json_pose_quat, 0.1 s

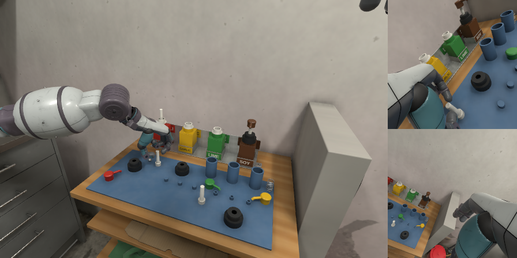R 520 -330 509, 0 0 -100, 100 0 0, 119, tips 21 -14 152, 30 130 154, 6 130 155. L 766 130 47, 0 0 -100, -93 38 0, 12, tips 24 -36 133, 26 -81 136, 9 -55 92. Camera 255 -270 472, 80 40 -44, 46 -89 2
{"right": {"position": [0.520, -0.330, 0.509], "rotation": [0.001, -0.707, -0.707, -0.001], "gripper": 0.119, "thumb": [0.021, -0.014, 0.152], "index": [0.030, 0.130, 0.154], "middle": [0.006, 0.130, 0.155]}, "left": {"position": [0.766, 0.130, 0.047], "rotation": [0.001, -0.559, 0.829, 0.001], "gripper": 0.012, "thumb": [0.024, -0.036, 0.133], "index": [0.026, -0.081, 0.136], "middle": [0.009, -0.055, 0.092]}}

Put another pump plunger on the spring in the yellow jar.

{"left": {"position": [0.767, 0.130, 0.047], "gripper": 0.005, "thumb": [0.024, -0.041, 0.133], "index": [0.026, -0.076, 0.136], "middle": [0.009, -0.055, 0.093]}}
